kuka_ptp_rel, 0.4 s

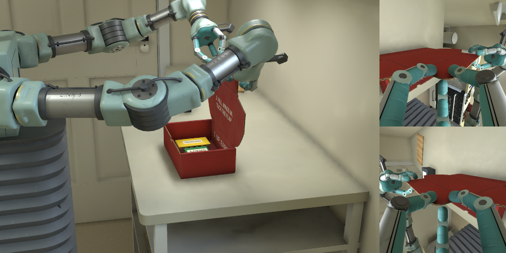R joints 89 25 -56 50 -98 101 -60, 669 -102 272, 11 81 -57, -51 -45 -74, 24, tips 0 -20 146, 17 10 147, -17 10 146. L joints 89 25 -56 50 -99 100 -59, 669 93 271, 11 -81 -58, 51 -45 73, 23, tips 0 20 146, 17 -10 146, -17 -10 147. Torso joints 335. Base. Camera 233 -1327 641, 22 90 -37, 97 -24 0

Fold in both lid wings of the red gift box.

R: PTP_REL {A1 -0.20, A2 0.17, A3 0.11, A4 0.78, A5 0.03, A6 -0.31, A7 0.64}
R: GRIP(10.4)
R: SET_thumb({thumb_x 0.0, thumb_y 4.8, thumb_z 0.0})
R: SET_index({index_x -4.3, index_y -3.3, index_z 0.1})
R: SET_middle({middle_x 4.3, middle_y -3.3, middle_z 0.1})
L: PTP_REL {A1 -0.18, A2 0.04, A3 0.05, A4 0.39, A5 0.01, A6 -0.24, A7 0.32}
L: GRIP(9.8)
L: SET_thumb({thumb_x 0.0, thumb_y -4.7, thumb_z 0.0})
L: SET_index({index_x -4.2, index_y 3.3, index_z 0.1})
L: SET_middle({middle_x 4.5, middle_y 3.5, middle_z 0.1})
